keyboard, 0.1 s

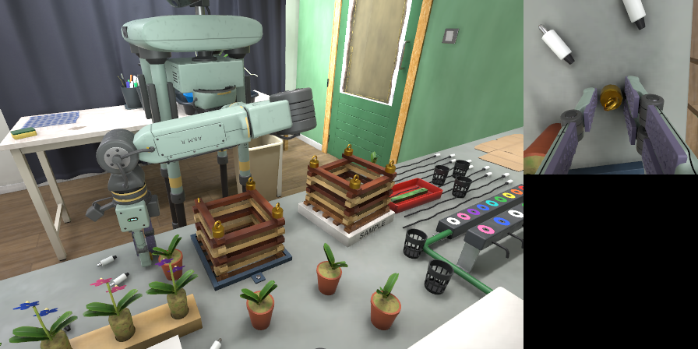R -265 449 495, 0 100 0, -31 0 95, 29. Base. Camera 471, -1 46 89, 100 1 0

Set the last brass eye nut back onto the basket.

> x13
